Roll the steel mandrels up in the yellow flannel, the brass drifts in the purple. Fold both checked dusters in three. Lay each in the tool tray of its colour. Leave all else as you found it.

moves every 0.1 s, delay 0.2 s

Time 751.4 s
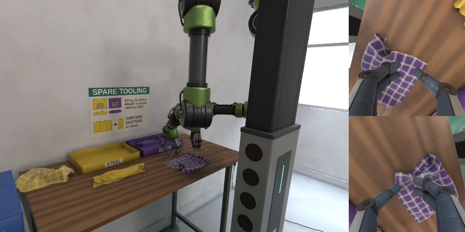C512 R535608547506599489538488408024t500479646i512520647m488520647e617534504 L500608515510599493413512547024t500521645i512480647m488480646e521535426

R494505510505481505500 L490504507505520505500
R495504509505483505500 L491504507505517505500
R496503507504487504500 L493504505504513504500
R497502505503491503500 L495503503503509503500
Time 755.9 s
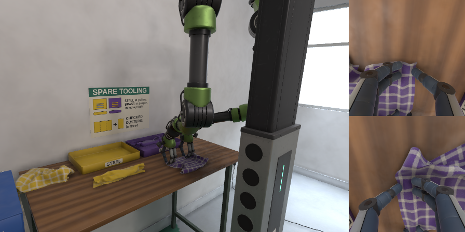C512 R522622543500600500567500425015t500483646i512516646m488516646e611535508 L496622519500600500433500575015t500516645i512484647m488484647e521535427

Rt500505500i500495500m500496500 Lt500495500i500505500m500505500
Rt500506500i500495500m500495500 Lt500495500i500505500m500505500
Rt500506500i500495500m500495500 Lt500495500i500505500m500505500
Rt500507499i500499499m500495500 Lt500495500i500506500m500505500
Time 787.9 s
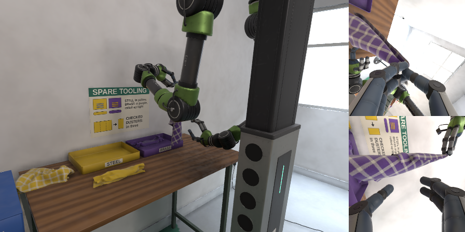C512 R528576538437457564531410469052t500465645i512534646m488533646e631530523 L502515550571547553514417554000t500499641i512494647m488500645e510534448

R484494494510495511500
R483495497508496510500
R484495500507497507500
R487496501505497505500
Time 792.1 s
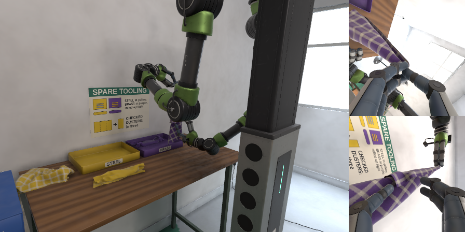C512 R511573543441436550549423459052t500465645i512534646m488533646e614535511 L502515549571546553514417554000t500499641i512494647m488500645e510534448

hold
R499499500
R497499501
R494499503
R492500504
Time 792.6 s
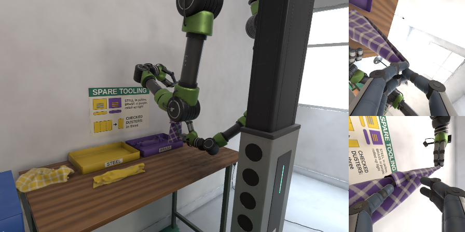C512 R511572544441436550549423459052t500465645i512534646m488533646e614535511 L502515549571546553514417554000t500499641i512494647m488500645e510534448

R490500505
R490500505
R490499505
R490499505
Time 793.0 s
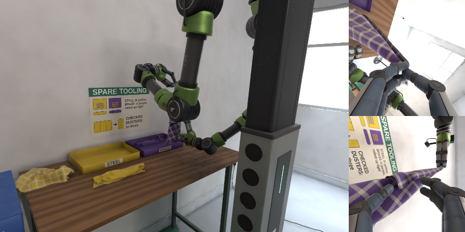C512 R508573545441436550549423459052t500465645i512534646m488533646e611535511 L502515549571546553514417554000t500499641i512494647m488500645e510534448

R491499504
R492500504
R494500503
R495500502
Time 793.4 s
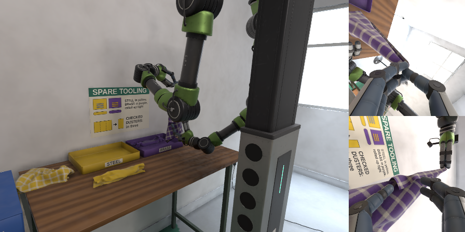C512 R504573547441436550549423459052t500465645i512534646m488533646e608535510 L502515549571546553514417554000t500499641i512494647m488500645e510534448

hold
hold
hold
hold
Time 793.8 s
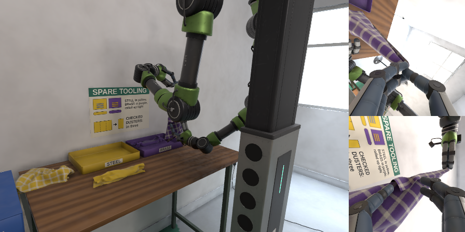C512 R503573548441436550549423459052t500465645i512534646m488533646e607535510 L502515549571546553514417554000t500499641i512494647m488500645e510534448

hold
hold
hold
hold
hold
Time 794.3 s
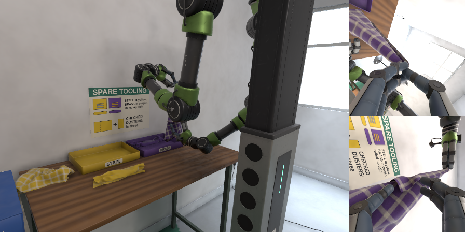C512 R503573548441436550549423459052t500465645i512534646m488533646e607535510 L502515549571546553514417554000t500499641i512494647m488500645e510534448

hold
hold
hold
hold
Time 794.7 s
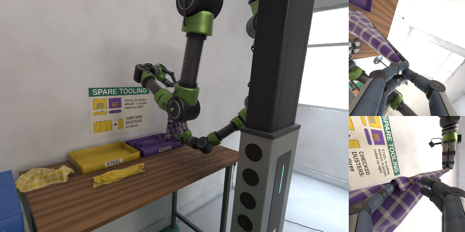C512 R503573548441436550549423459052t500465645i512534646m488533646e607535510 L502515549571546553514417554000t500499641i512494647m488500645e510534448

R498497501
R495495504
R492494505
R491494506
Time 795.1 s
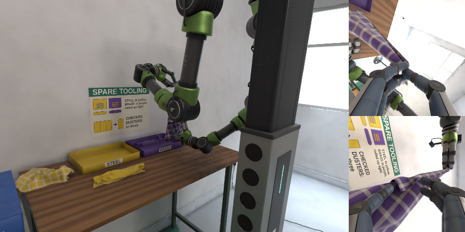C512 R502572549441436550549423459052t500465645i512534646m488533646e607535510 L502515549571546553514417554000t500499641i512494647m488500645e510534448

R491494506
R492494506
R494495504
hold
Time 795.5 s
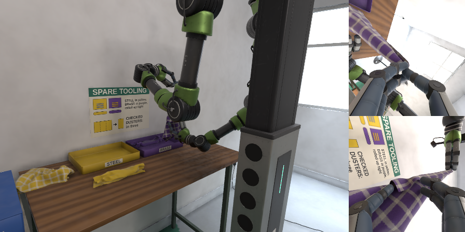C512 R499570550441436550549423459052t500465645i512534646m488533646e605535510 L502515549571546553514417554000t500499641i512494647m488500645e510534448

hold
hold
hold
hold
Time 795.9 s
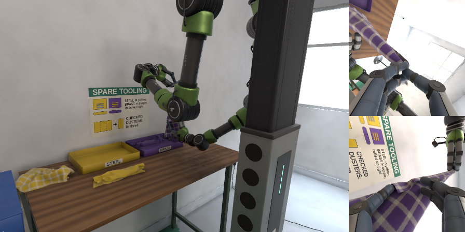C512 R498570551441436550549423459052t500465645i512534646m488533646e605535510 L502515549571546553514417554000t500499641i512494647m488500645e510534448

hold
hold
hold
hold
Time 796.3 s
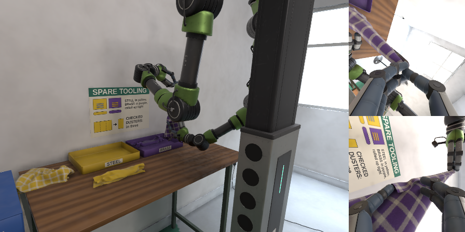C512 R498570551441436550549423459052t500465645i512534646m488533646e605535510 L502515549571546553514417554000t500499641i512494647m488500645e510534448

hold
hold
hold
hold
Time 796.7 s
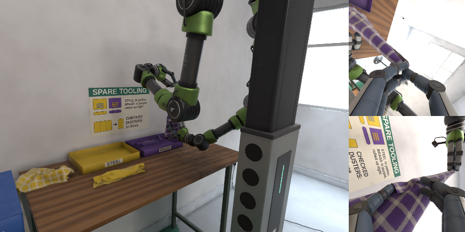C512 R498570551441436550549423459052t500465645i512534646m488533646e605535510 L502515549571546553514417554000t500499641i512494647m488500645e510534448

hold
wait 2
Rt500504500i500496500m500496500
Rt500512500i500488500m500488500
R500499499t500512500m500488500
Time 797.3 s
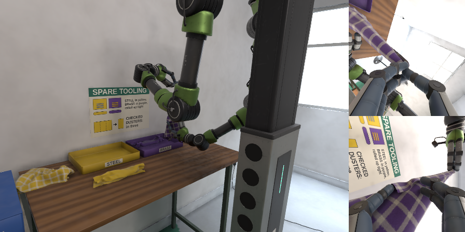C512 R498570551441436550549423459052t500465645i512534646m488533646e605535510 L502515549571546553514417554000t500499641i512494647m488500645e510534448

Rt500512500i500488500m500488500
Rt500505498i500496499m500496499
Rt500515495i500489497m500489497
Rt500522490i500483494m500482493
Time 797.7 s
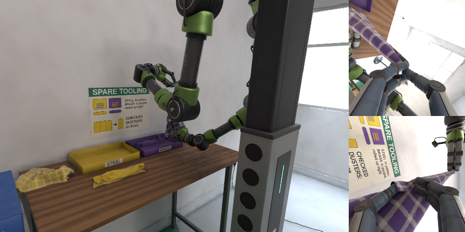C512 R498570551441436550549423459024t500479645i512521646m488520646e605535510 L502515549571546553514417554000t500499641i512494647m488500645e510534448

Rt500518492i500485495m500485494
R500499499t500509497i500492498m500492498
R499499498t500499503i500499501m500500502
R498499498t500496504i500501502m500503503
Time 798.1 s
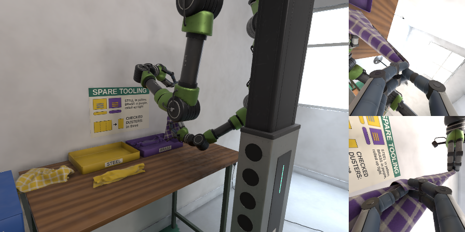C512 R498570551441436550549423459000t500496638i512509642m488506641e605535510 L502515549571546553514417554000t500499641i512494647m488500645e510534448

Rt500495504i500501502
R499499499t500495503i500502502m500503502
R499499499t500496502m500503502
Rt500497502i500502501
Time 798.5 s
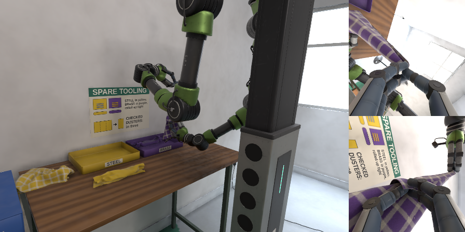C512 R497570551441436550549423459000t500492643i512510645m488508644e604535510 L502515549571546553514417554000t500499641i512494647m488500645e510534448

R500499498m500502501
Rt500498501
R500499499
hold
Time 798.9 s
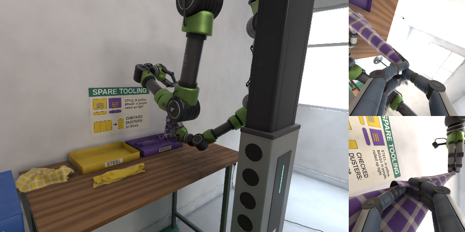C512 R497569551441436550549423459005t500489644i512512646m488511646e604535510 L502515549571546553514417554000t500499641i512494647m488500645e510534448

hold
Ri500501501
Rt500499501
Rm500501501
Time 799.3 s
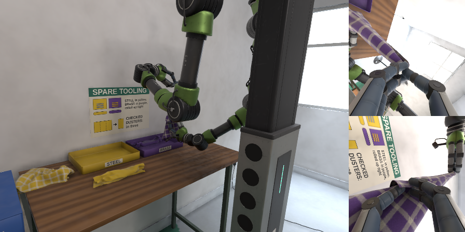C512 R497569551441436550549423459006t500488645i512512646m488511646e604535510 L502515549571546553514417554000t500499641i512494647m488500645e510534448

hold
hold
Rt500501500m500499500
Ri500499500
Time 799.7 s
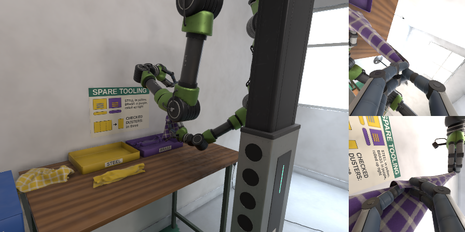C512 R497569551441436550549423459008t500487646i512513647m488512647e604535510 L502515549571546553514417554000t500499641i512494647m488500645e510534448

hold
hold
hold
hold
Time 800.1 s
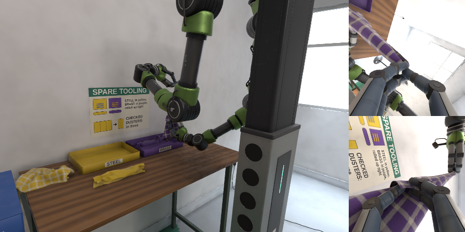C512 R497569551441436550549423459006t500488645i512512647m488511647e604535510 L502515549571546553514417554000t500499641i512494647m488500645e510534448

hold
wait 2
Rt500503499i500498499m500498499
Rt500511496i500492497m500492497
Rt500518491i500485494m500485494
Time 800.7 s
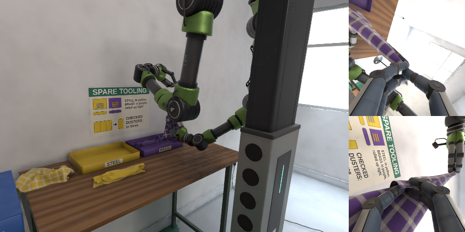C512 R497569551441436550549423459006t500488645i512512647m488511646e604535510 L502515549571546553514417554000t500499641i512494647m488500645e510534448

Rt500521488i500482492m500483492
Rm500486493
R500499499m500488494
hold
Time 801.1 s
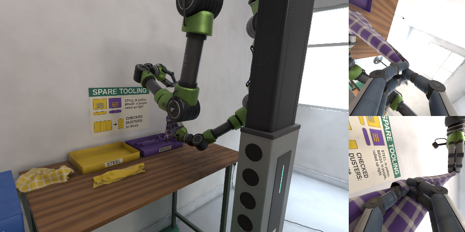C512 R497569551441436550549423459000t500497642i512507645m488502643e604535510 L502515549571546553514417554000t500499641i512494647m488500645e510534448

R499499500
R499499500
hold
hold
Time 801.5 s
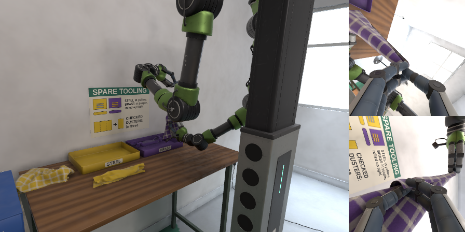C512 R497569551441436550549423459000t500498641i512506645m488502643e603535510 L502515549571546553514417554000t500499641i512494647m488500645e510534448

R500499500
hold
hold
hold
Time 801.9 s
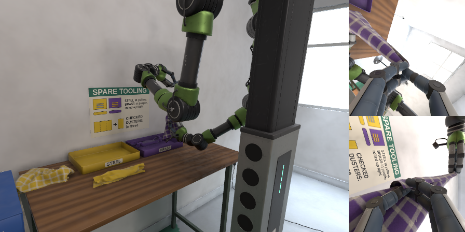C512 R496569551441436550549423459000t500498641i512506645m488502643e603535510 L502515549571546553514417554000t500499641i512494647m488500645e510534448

hold
hold
hold
hold
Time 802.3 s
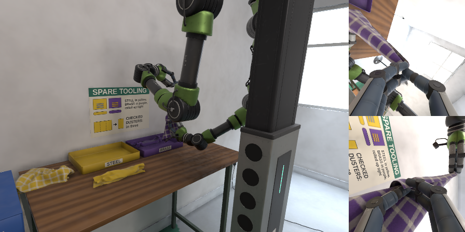C512 R496569551441436550549423459000t500498641i512506645m488502643e603535510 L502515549571546553514417554000t500499641i512494647m488500645e510534448

hold
hold
hold
hold
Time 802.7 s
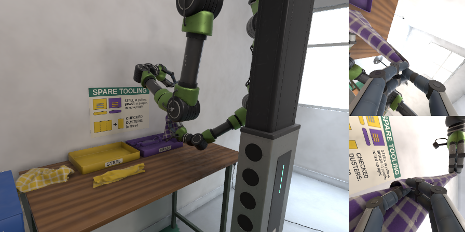C512 R496569551441436550549423459000t500498641i512506645m488502643e603535510 L502515549571546553514417554000t500499641i512494647m488500645e510534448

hold
hold
hold
hold
hold
hold
hold
hold
hold
hold
hold
hold
hold
hold
hold
Rt500514492
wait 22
R504499497502498498500 L501500499502497499500
R507498494504496495500 L500501498505494497500
R513496491508494491500 L499503497507490494500
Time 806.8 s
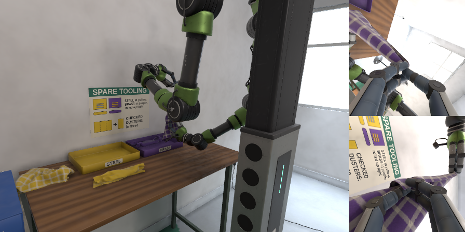C512 R496569551441436549549423459000t500499641i512506645m488502643e603535510 L502515549571546553514417554000t500499641i512494647m488500645e511534447

R517495489511492487500 L499504495509486492500
R519494488513491485500 L498504494509483491500
R519495489513491484500i500486493 L497505493509481491500
R517495490514492484500 L496506493508481491500
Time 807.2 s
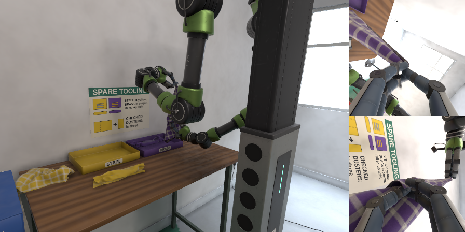C512 R500568548430440538542422455000t500499641i512505645m488502643e614535509 L501516549566536566501412548000t500499641i512494647m488500645e517535440

R515496491514493483500 L496507493507481491500
R513497493515494483500 L495507493505481492500
R513498495515494483500 L495507493504482492500
R514498498515495483500 L495507492502482493500
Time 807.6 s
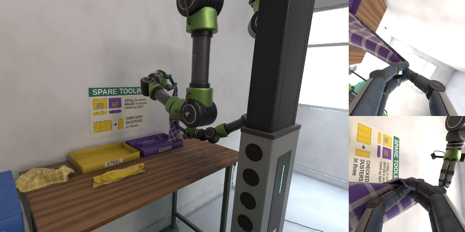C512 R505567544415451522530422445000t500499641i512505645m488502643e625532505 L499518547552523582481409538000t500499641i512494647m488500645e525535429

R515498502515496483500 L495508491501482493500
R516498505514498483500 L494509489500482494500
R518499508514499483500 L494510489499482494500
R518499510514499482500 L493511488497483494500
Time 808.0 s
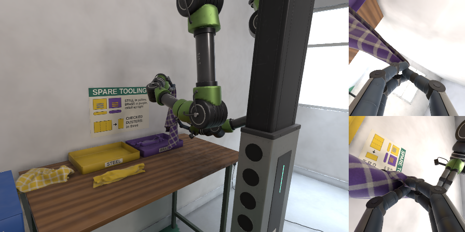C512 R509567544408464513520427435000t500499641i512505644m488502643e632529498 L497520545539519590469411533000t500499641i512494647m488500645e532533420

R518499512513499482500 L493510489497484495500
R513499509510500487500 L495508492497489496500
L497504495
R503500502 L499501498499497499500t500484490
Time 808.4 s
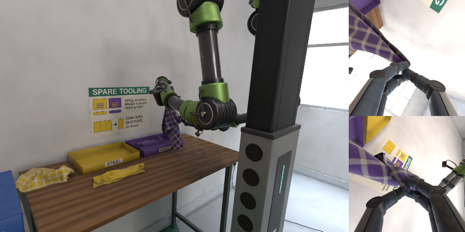C512 R514567547402481508507434426000t500499641i512505644m488502643e635527490 L494523542524520595458414529000t500499641i512495647m488500645e536530412

hold
L500500500
hold
hold
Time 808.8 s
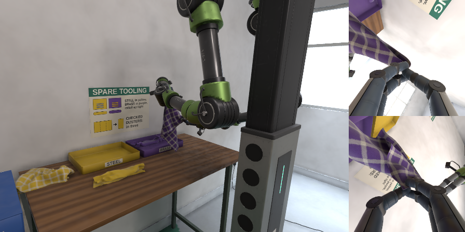C512 R515567548402483508505435424000t500499641i512505644m488502643e635526489 L494523542521521595457415529000t500499641i512495647m488500645e536530411

hold
hold
hold
hold
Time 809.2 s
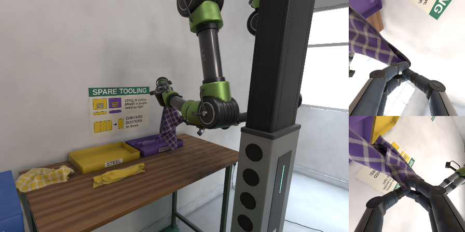C512 R515567548402483508505435424000t500499641i512505644m488502643e635526489 L494524542521521595457414529000t500499641i512495647m488500645e536530411

hold
hold
hold
hold
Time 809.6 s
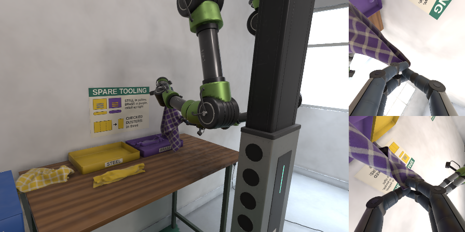C512 R515567548402483508505435424000t500499641i512505644m488502643e635526489 L494524542521521595457414529000t500499641i512495647m488500645e536530411

hold
hold
hold
hold
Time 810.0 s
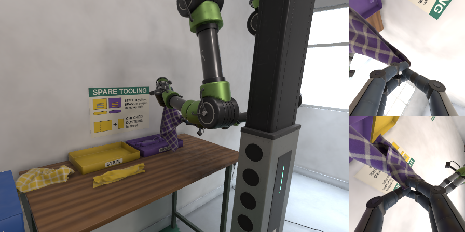C512 R515567548402483508505435424000t500499641i512505644m488502643e635526489 L494524542521521595457414529000t500499641i512495647m488500645e536530411

hold
hold
hold
hold
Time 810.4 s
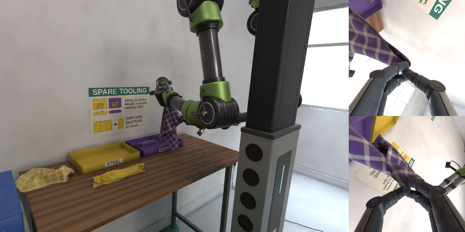C512 R515567548402483508505435424000t500499641i512505644m488502643e635526489 L494524542521521595457414529000t500499641i512495647m488500645e536530411

hold
hold
hold
hold
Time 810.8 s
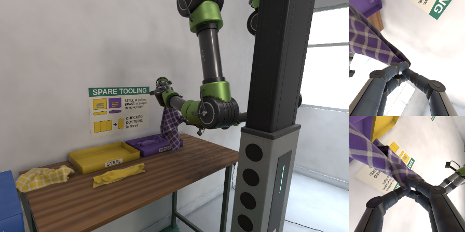C512 R515567548402483508505435424000t500499641i512505644m488502643e635526489 L494524542521521595457414529000t500499641i512495647m488500645e536530411

hold
hold
hold
hold
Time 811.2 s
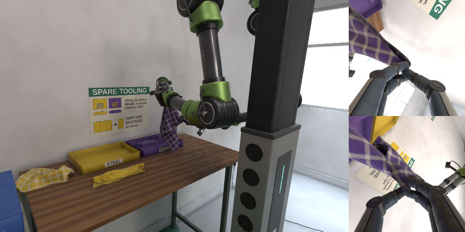C512 R515567548402483508505435424000t500499641i512505644m488502643e635526489 L494524542521521595457414529000t500499641i512495647m488500645e536530411

hold
hold
hold
hold
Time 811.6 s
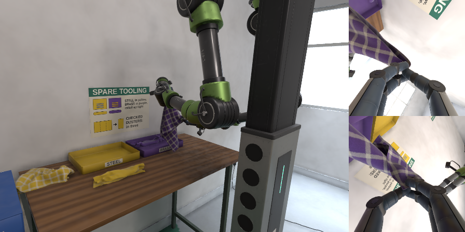C512 R515567548402483508505435424000t500499641i512505644m488502643e635526489 L494524542521521595457414529000t500499641i512495647m488500645e536530411

hold
hold
hold
hold
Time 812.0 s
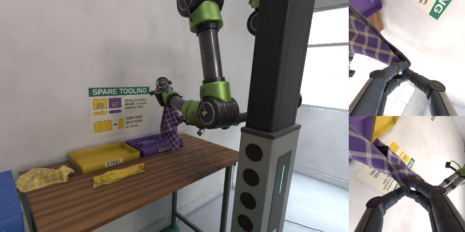C512 R515567548402483508505435424000t500499641i512505644m488502643e635526489 L494524542521521595457414529000t500499641i512495647m488500645e536530411

hold
hold
hold
hold
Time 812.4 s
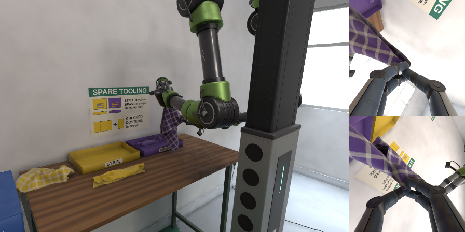C512 R515567548402483508505435424000t500499641i512505644m488502643e635526489 L494524542521521595457414529000t500499641i512495647m488500645e536530411

hold
hold
hold
R504499504504499494500 L498504496498496499500
R508498508508499488500 L496507493496492498500
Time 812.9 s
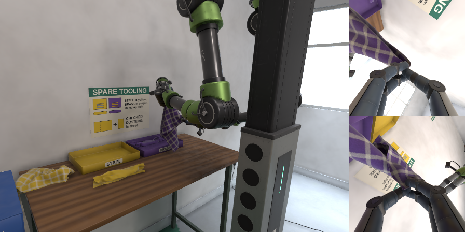C512 R515567548402483508505435424000t500499641i512505644m488502643e635526489 L494524542521521595457415529000t500499641i512495647m488500645e536530411

R511496512512498484500 L494511490494488496500
R512493514514498482500 L493512489493487496500
R511490515515497482500 L493513489492487496500
R511488517515497482500 L492514489491487496500
